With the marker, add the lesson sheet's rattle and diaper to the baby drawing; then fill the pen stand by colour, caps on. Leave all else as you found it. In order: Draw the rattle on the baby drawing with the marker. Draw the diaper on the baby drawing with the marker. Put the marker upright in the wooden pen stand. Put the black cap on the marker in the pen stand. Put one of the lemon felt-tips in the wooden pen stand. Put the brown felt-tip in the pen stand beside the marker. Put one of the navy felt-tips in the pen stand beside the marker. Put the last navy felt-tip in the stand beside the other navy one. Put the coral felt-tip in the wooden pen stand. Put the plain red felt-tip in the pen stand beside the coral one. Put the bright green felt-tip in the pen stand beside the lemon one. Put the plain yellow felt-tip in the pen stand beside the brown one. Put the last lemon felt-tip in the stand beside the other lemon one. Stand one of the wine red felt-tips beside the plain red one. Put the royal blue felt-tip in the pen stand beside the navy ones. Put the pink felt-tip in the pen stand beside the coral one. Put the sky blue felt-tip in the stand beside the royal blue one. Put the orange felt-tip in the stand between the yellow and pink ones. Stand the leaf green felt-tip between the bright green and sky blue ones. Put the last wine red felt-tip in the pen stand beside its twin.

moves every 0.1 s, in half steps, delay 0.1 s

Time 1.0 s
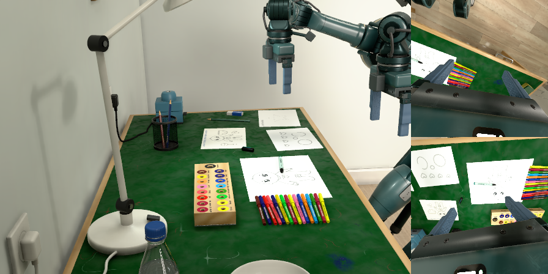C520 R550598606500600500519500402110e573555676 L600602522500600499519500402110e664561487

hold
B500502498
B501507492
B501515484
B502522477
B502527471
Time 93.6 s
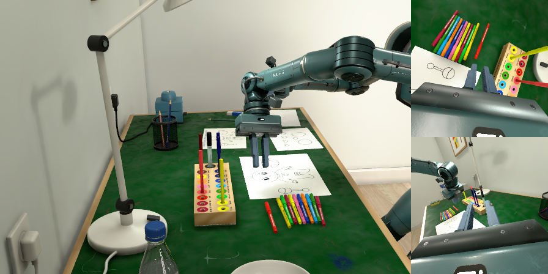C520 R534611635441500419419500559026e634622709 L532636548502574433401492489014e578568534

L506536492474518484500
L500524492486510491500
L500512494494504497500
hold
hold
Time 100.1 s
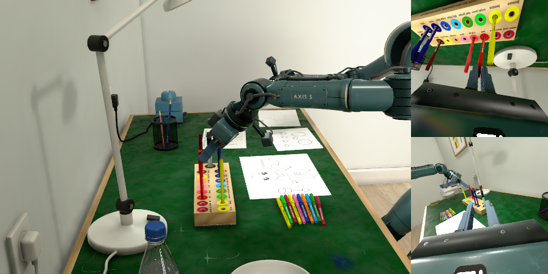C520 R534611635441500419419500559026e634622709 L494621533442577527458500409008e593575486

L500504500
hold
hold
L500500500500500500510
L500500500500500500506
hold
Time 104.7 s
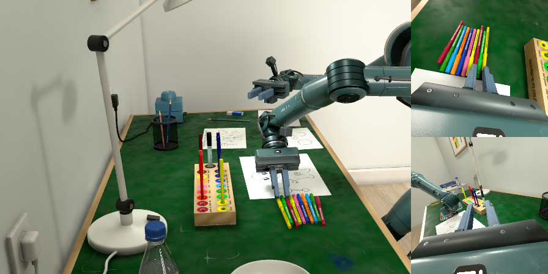C520 R534611635441500419419500559026e634622709 L543651541502564423400500497014e577577531

L500498500500500500486
hold
L500500500
hold
L499496501
L499488501
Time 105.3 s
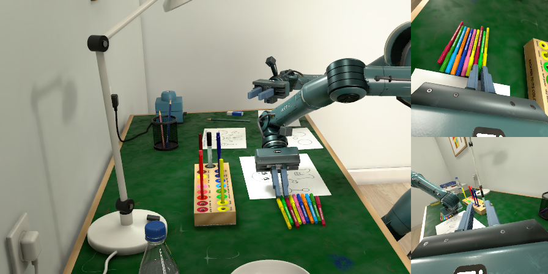C520 R534611635441500419419500559026e634622710 L543651542503564423400500497008e577577531

L491470503506498503500e502476496
L480452505514492509500e505462485
L466436510526482516500e508454471
L450428514537474525500
L442424514544470530500
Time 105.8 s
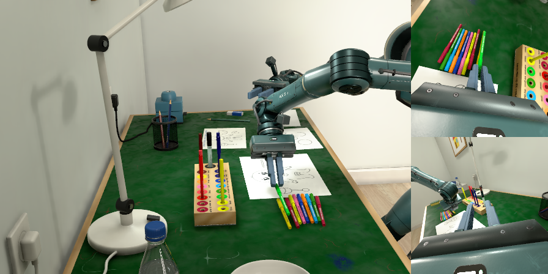C520 R534611635441500419419500559026e634622709 L536637544502577437402490484008e579567526

L443426510546470531500
L446426504547470533500
L450428500547470533500
L455430493549470531500e527472436
L461434490549470531500
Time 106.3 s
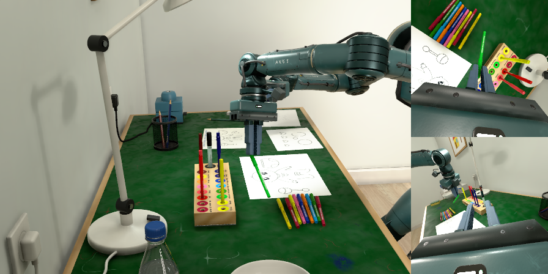C520 R534611635441500419419500559026e634622709 L522617544489596475416477450008e584559510

L466438488547470533500
L471442484546470531500
L474452481547470530500
L475466477549468531500
L476488468547470530500
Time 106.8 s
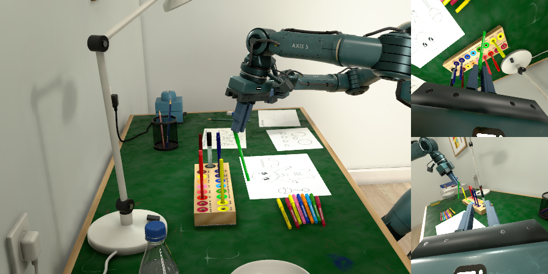C520 R534611635441500419419500559026e634622710 L514603540462592511442485420008e594559489

L471516461543474528500e543536432
L474528464535478522500
L482528473522486515500
L491516484511492509500
hold
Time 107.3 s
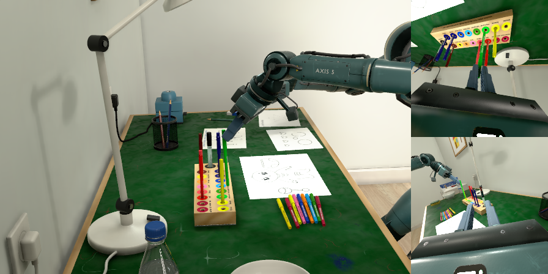C520 R534611635441500419419500559026e634622710 L509608532443578526458500409008e602567477

L499502499501500501500
hold
hold
hold
L499510501
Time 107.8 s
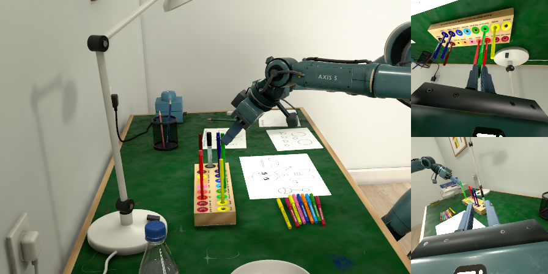C520 R534611635441500419419500559026e634622710 L508609532443577527458500409008e603568477

L497522503499500501500
L496526504
L493522504
L490516504
L489516505
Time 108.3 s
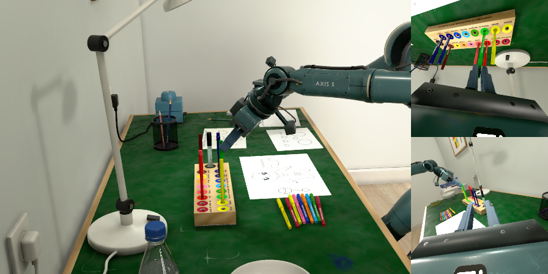C520 R534611635441500419419500559026e634622710 L507614533442577526458499409008e601570478

L494514503
L500514500
L503518497
L503524497
L503526500
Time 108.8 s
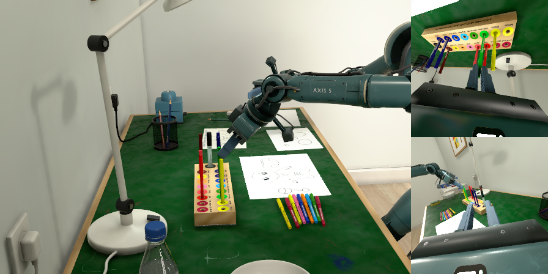C520 R534611635441500419419500559026e634622710 L506620533442577526458499409008e600572478

L501522501
L500512500
L500504500
hold
hold
L500500500500500500510
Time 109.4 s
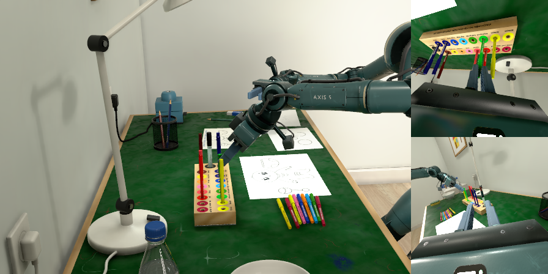C520 R534611635441500419419500559026e634622710 L506622533442577526458499409008e600573478

L500500500500500500506
hold
hold
L503496497
L507488496e507486496
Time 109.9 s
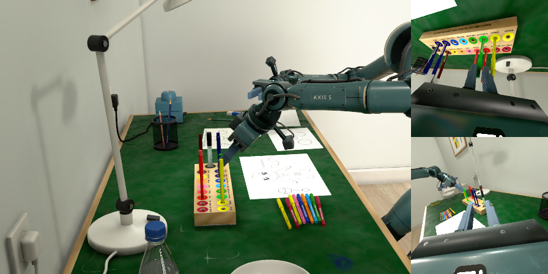C520 R534611635441500419419500559026e634622710 L506622533442577526458499409014e600573478

L517480498496502496500e506484497
L530474500489506491500e509478497
L538478508478514485500
L540490520465522478500
L540506528458526470500
